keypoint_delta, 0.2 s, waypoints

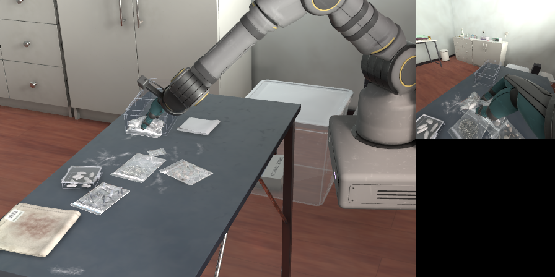R -159 621 1341, -64 75 14, 22 0 98, 0, tips 10 27 105, 15 42 105, 5 38 53. Base. Camera 754, -1 45 90, 100 3 0

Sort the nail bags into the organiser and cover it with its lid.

R486492579518514494518514494t504516494i502485493m500500500
